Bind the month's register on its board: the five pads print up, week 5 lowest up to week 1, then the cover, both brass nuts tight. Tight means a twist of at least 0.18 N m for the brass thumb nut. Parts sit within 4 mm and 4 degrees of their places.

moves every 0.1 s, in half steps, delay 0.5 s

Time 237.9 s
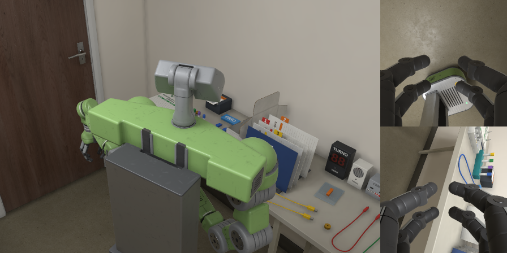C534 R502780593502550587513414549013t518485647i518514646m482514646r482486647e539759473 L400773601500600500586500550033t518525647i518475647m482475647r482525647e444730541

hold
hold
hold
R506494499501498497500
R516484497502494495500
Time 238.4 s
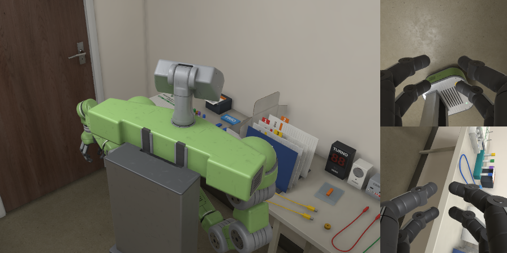C534 R501780594502550587513414549013t518485647i518514646m482514646r482486647e539759473 L399774601500600500586500550033t518525647i518475647m482475647r482525647e444729541

R533472496503488492500
R547460496503484488500
R563446497505478482500
R573436497507474477500
R582430497508472474500
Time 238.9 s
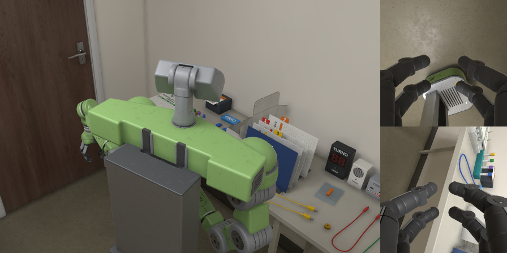C534 R502780594502550587513414549013t518485647i518514646m482514646r482486647e539759473 L399774601500600500586500550033t518525647i518475647m482475647r482525647e444730541

R587428497508470474500
R587426497508470474500
R585426498508470474500
R584428496507470472500
R588430494505468473500
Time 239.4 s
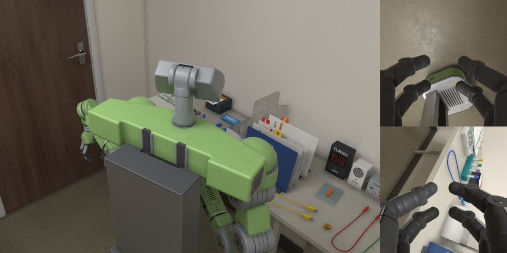C534 R517767593493547588490412546013t518485647i518514646m482514646r482486647e545758467 L399774601500600500586500550033t518525647i518475647m482475647r482525647e444729541

R591436491506468475500
R593442487506468475500
R594450485506468475500
R596454479506468475500
R601462475506468475500
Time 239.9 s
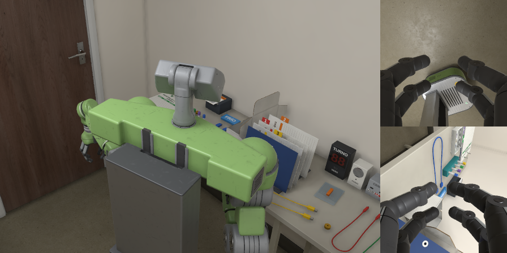C534 R538749593479544587460415534013t518485647i518514646m482514646r482486647e550754470 L399774601500600500586500550033t518525647i518475647m482475647r482525647e444729541

R605466473505470478500
R604468471505470478500
R604470471504468476500
R605470469504468476500
R605470471504468476500
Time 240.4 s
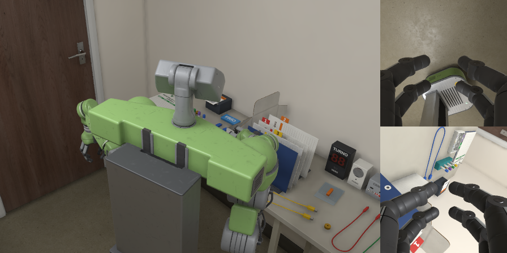C534 R562736590465546582435425514013t518485647i518514646m482514646r482486647e560748480 L399774601500600500586500550033t518525647i518475647m482475647r482525647e444729541

R605470471504468476500
R604470471506468475500
R599476471506470475500
R594482474504470476500
R587494479505472478500
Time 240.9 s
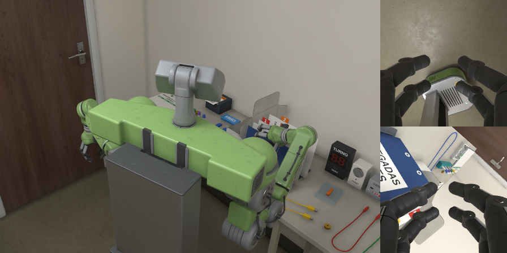C534 R586729584454550573421439492013t518485647i518514646m482514646r482486647e575740487 L399774601500600500586500550033t518525647i518475647m482475647r482525647e444729541

R579506485505472478500
R568524490507474477500
R557534495508476479500
R548548500506478480500
R539554504507480481500
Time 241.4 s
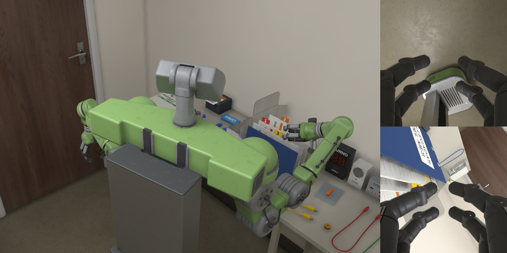C534 R615723576445558560416459464013t518485647i518514646m482514646r482486647e597720495 L399774601500600500586500550033t518525647i518475647m482475647r482525647e444729541

R529552506506484484500
R522544505505486487500
R514528502504490489500
R509518500
R504508498501500497500
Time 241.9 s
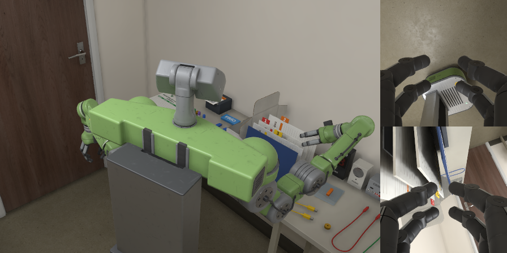C534 R631731575443565551421476443013t518485647i518514646m482514646r482486647e608713499 L400774601500600500586500550033t518525647i518475647m482475647r482525647e444729541

hold
hold
hold
hold
hold
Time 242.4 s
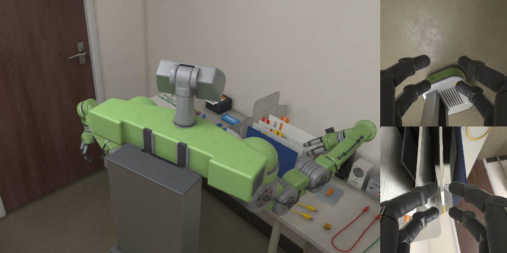C534 R635740577444567548426485435013t518485647i518514646m482514646r482486647e610714501 L400774601500600500586500550033t518525647i518475647m482475647r482525647e444730541

R497500499
hold
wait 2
R494504501
R487512506
R480522514
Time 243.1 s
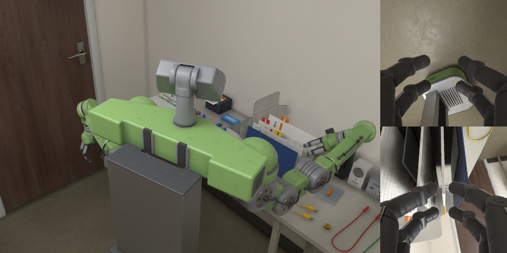C534 R635740577444568548425485435013t518485647i518514646m482514646r482486647e610714501 L400774601500600500586500550033t518525647i518475647m482475647r482525647e444730541

R474528521
R473530522
R474528519
R482520513502500499500
R488514508
R495508503
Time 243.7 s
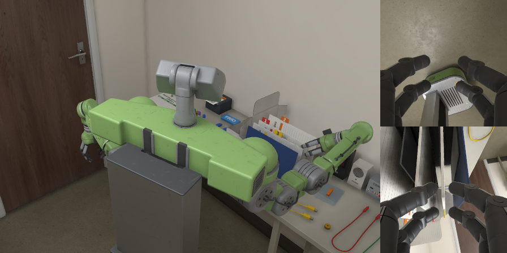C534 R632744579444568548425485435013t518485647i518514646m482514646r482486647e607717502 L400774601500600500586500550033t518525647i518475647m482475647r482525647e444730541

Rr500497501
Rr500496501
Rr500495501
Rt500503500i500498500m500497500r500500501
Rt500506500i500495500m500495500r500503501
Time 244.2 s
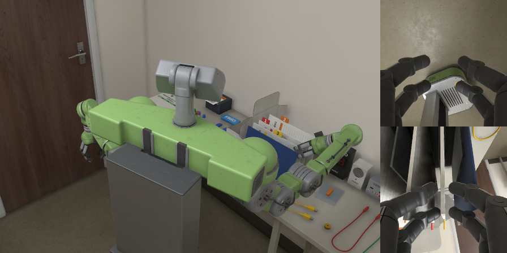C534 R627749583445568549425486435013t518485647i518514646m482514646r482489646e605721503 L399774601500600500586500550033t518525647i518475647m482475647r482525647e444730541

hold
Rt500506500i500495500m500495500r500504500
Rt500506500i500495500m500499500r500500499
Rt500506497i500492496m500491496r500509496
Rt500515491i500477487m500477487r500523487
Rt500522485i500467478m500466478r500533479
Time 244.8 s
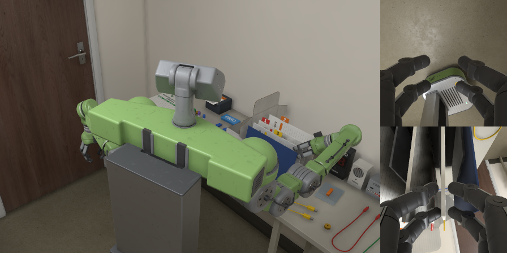C534 R627750584445568549425486435009t518488647i518513646m482512647r482490646e605722503 L399774601500600500586500550033t518525647i518475647m482475647r482525647e444730541

Rt500518490i500474485m500473485r500527485
R500492496
R500486496501500502500
R504474494504500505500
R507462492507502506500
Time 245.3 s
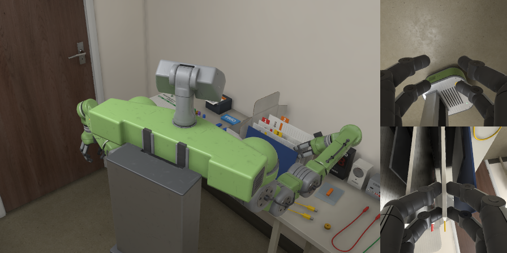C534 R627750584445568549425486435000t518493646i518509646m482509646r482493646e605721504 L399774601500600500586500550033t518525647i518475647m482475647r482525647e444730541

R511440490507502506500t500518490i500472484m500471483r500528483
R513420490506502504500t500517491i500474486m500473484r500526484
R517402490506500504500t500519489i500471483m500470481r500529481
R520394491506500504500t500522487i500468480m500466478r500533478
R521388493505500506500t500524485i500465476m500464474r500536474
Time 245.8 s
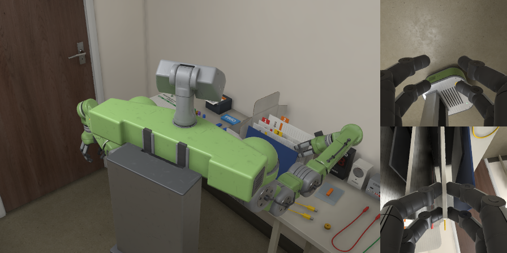C534 R628747583443566550426485435000t518494646i518509646m482509646r482494646e606720503 L399774601500600500586500550033t518525647i518475647m482475647r482525647e444730541

R521388493505500506500e525418506
R521386493507502506500e527420505
R520388491507502506500m500464475r500535475
R512396488505502506500
R500408482504504509500
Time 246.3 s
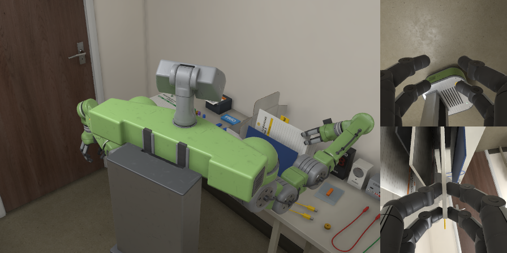C534 R632728582442562553425486435000t518494646i518508646m482509646r482494646e609709503 L399774601500600500586500550033t518525647i518475647m482475647r482525647e444729541

R482428475503506512500
R462450467503508516500
R439476458499512522500
R418492452498514525500
R405504452497514528500
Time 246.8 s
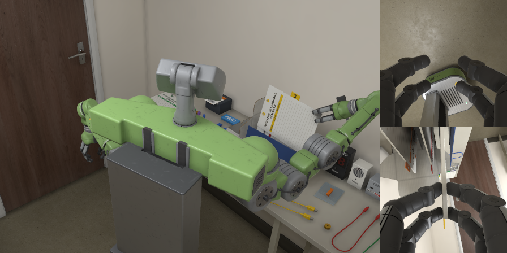C534 R637697580440558556425485435000t518494645i518508645m482508646r482494646e615685502 L400774601500600500586500550033t518525647i518475647m482475647r482525647e444729541

R400508456496516530500
R398510470496516530500
R398512484496518530500
R397514502496520529500
R399514516494520529500e431572486 Le501498502
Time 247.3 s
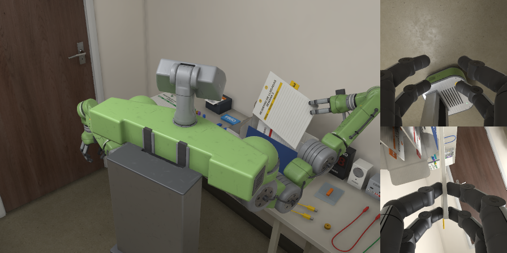C534 R623688572438548562422472444000t518494645i518509645m482508646r482494646e604697493 L400774601500600500586500550033t518525647i518475647m482475647r482525647e444729541

R399512529495522531500
R400512540496524530500t500522487i500465477m500463474
R398510546496524529500
R399512547496524529500i500464476m500463473
R399512547496526529500
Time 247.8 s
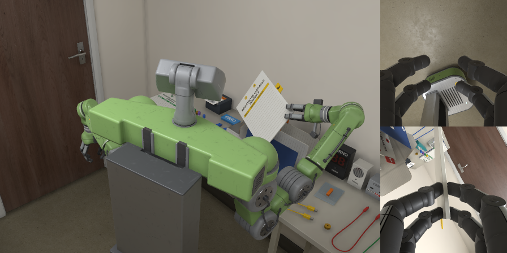C534 R601691567440538570422454458000t518495645i518509645m482508646r482494646e589713486 L399774601500600500586500550033t518525647i518475647m482475647r482525647e444729541

R399512547496526529500
R400510547496526529500
R400512547496526529500i500463474m500462472
R402516546497526528500
R405522542499526527500
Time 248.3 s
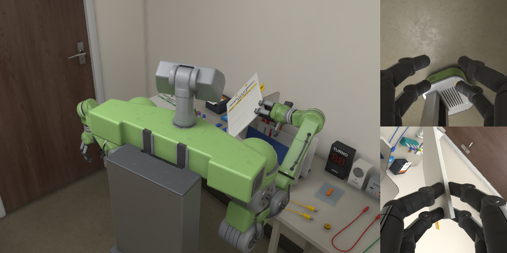C534 R572694580449528581431431480000t518495645i518510646m482509646r482495645e568729483 L399774601500600500586500550033t518525647i518475647m482475647r482525647e444729541

R410532540502524528500
R415542535505524529500
R423556529509524529500
R428566525514524529500
R434578520515522528500
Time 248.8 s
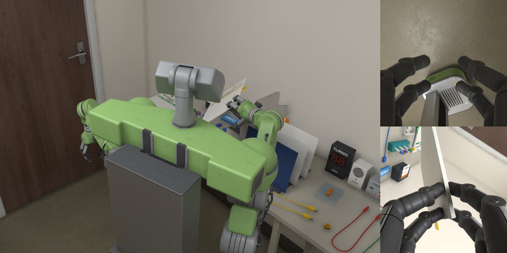C534 R550697592461523589445416498000t518495645i518509646m482509646r482495645e557734481 L399774601500600500586500550033t518525647i518475647m482475647r482525647e444729541

R439588515518520529500
R442596514520520528500t500520488i500463475r500534477
R443596511520520528500
R446588512519518526500
R448582511518518525500
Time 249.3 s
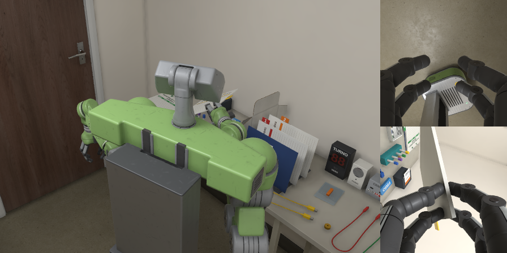C534 R528711602478511597471405504000t518495645i518510646m482509647r482495645e547745474 L399774601500600500586500550033t518525647i518475647m482475647r482525647e444729541

R452578511517518523500i500462474
R457574511517518523500
R462564509516514521500
R469552505514512516500
R478536501510508511500
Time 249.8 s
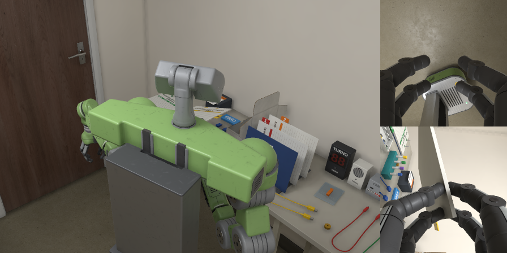C534 R514735606495495600495400494000t518495645i518510646m482509647r482495645e542758474 L399774601500600500586500550033t518525647i518475647m482475647r482525647e444729541

R487522500508506507500
R495510498
R499502498
hold
hold
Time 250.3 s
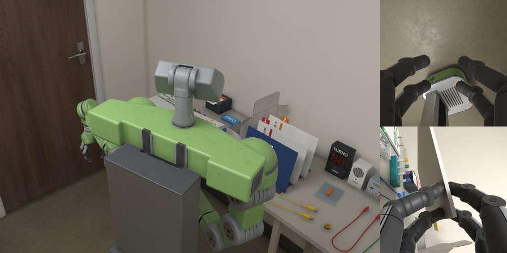C534 R504751609509484598509402484000t518495645i518510646m482509647r482495645e536764480 L399774601500600500586500550033t518525647i518475647m482475647r482525647e444729541

Rt500519490i500462473m500461471r500533478
hold
R503496496
R505494496
hold
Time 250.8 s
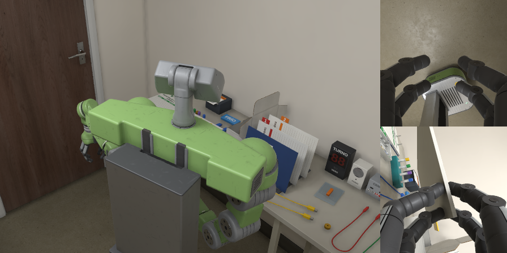C534 R502754610512482598512403481000t518495645i518510646m482509647r482495645e534764481 L399774601500600500586500550033t518525647i518475647m482475647r482525647e444729541

hold
hold
B501501500
B503504500
Ri500462472m500461470 B508511500
B513519500
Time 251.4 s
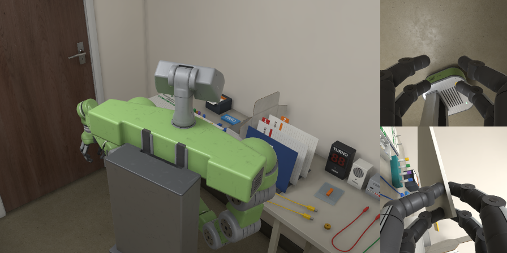C534 R503754610512482598512403481000t518495645i518510646m482509647r482495645e534764481 L399774601500600500586500550033t518525647i518475647m482475647r482525647e444729541

B519526500
B523533500
B528539500
B531544499
B535548499
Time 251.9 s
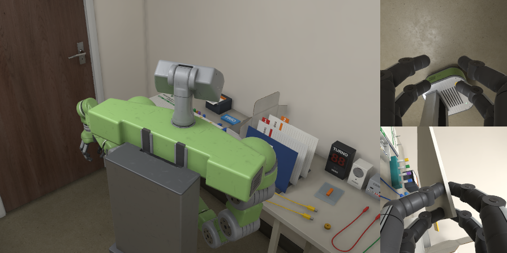C534 R502753612512482598512403481000t518495645i518510646m482509647r482495645e533764483 L399773603500600500586500550033t518525647i518475647m482475647r482525647e443729543

B538553500
B540557500
R500498500 B542559500
Rt500519490m500460469r500532479 B543560499
B543561500
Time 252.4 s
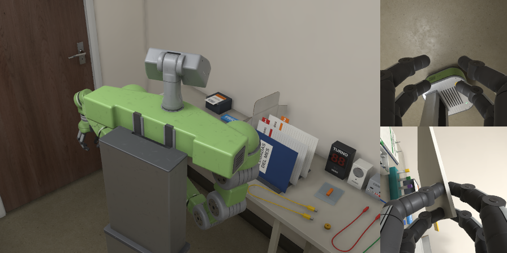C534 R492754637512482598512403481000t518495645i518509646m482509647r482495645e523764509 L389774629500600500586500550033t518525647i518475647m482475647r482525647e433729569

B543561500
B542559500
B541557499
B539554499
B536551500
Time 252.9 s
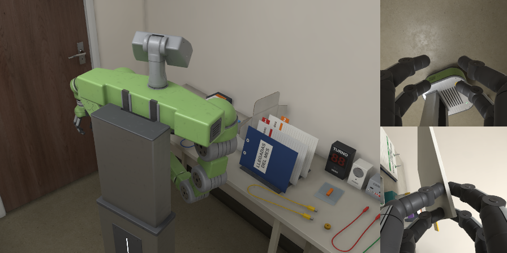C534 R480754669512482598512403481000t518495645i518509646m482509647r482494645e513764537 L377774660500600500586500550033t518525647i518475647m482475647r482525647e423729596

B533546500
B529541500
B525535500
B520529500
Rt500518490i500461471m500460468r500532480 B516522500
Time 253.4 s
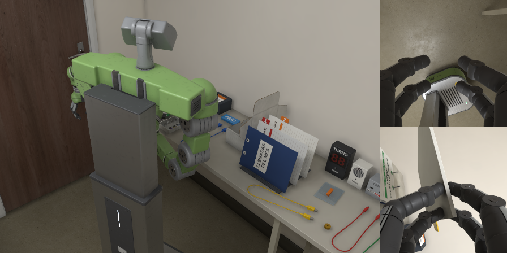C534 R467754705512483598512403481000t518495645i518509646m482509647r482494645e498764576 L363774697500600500587500550033t518525647i518475647m482475647r482525647e408729636

B511515500
B505507500
hold
hold
hold
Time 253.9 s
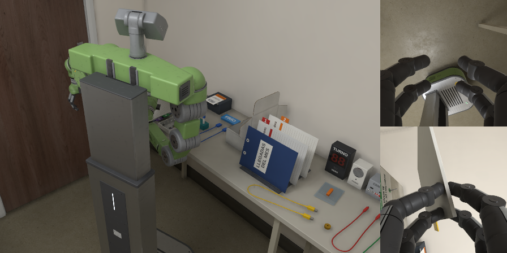C534 R459754725512483598512403481000t518495645i518509646m482509647r482494645e490764596 L356774717500600500587500550033t518525647i518475647m482475647r482525647e401729656

hold
hold
R500508500
R500516496
R501532493503502501500
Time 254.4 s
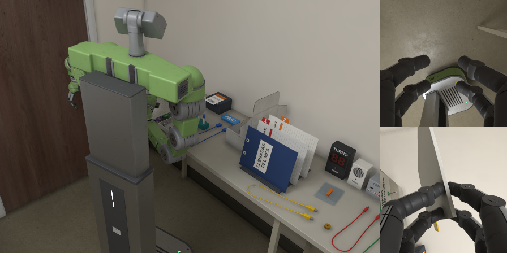C534 R459754726512482598512403481000t518495645i518509646m482509647r482494645e490764598 L355773718500600500587500550033t518525647i518475647m482475647r482525647e400729658

R501546493
R499560494502502499500
R497560495502502499500
R498552496
R500542496501502502500t500518491m500460467
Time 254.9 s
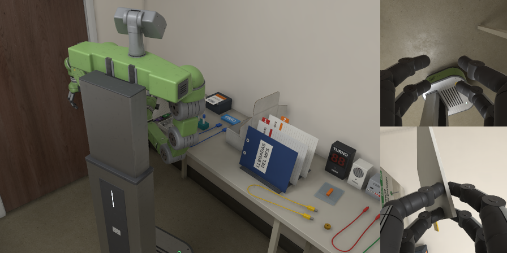C534 R458758727513482598512403481000t518495645i518509646m482509647r482494645e489765598 L355774719500600500587500550033t518525647i518475647m482475647r482525647e400729658

R500528496
R499516494
R500506496
R501500497
hold
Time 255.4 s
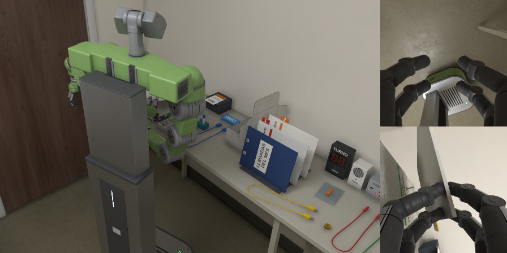C534 R458771726514483597512403481000t518495645i518509646m482509647r482494645e488765600 L355774719500600500587500550033t518525647i518475647m482475647r482525647e400729658

Ri500461470r500531481
hold
hold
R502496495
R502496495502500499500
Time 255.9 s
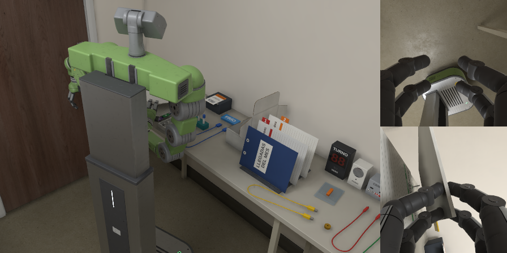C534 R458775726515483597513403481000t518494645i518509646m482509646r482494645e487764601 L355774719500600500587500550033t518525647i518475647m482475647r482525647e400729658

R502498495
R502496495502500499500
Rm500459466
R500496496502500499500
hold
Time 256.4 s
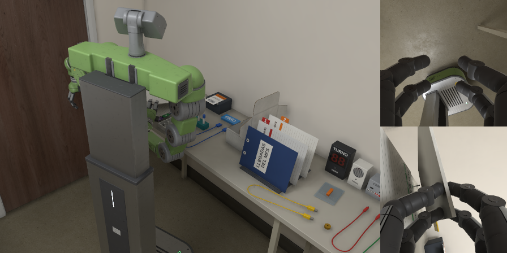C534 R458775726515483598512402482000t518494645i518509646m482509646r482494645e487765600 L355774719500600500587500550033t518525647i518475647m482475647r482525647e400729658

hold
hold
hold
R503498496
R503500496
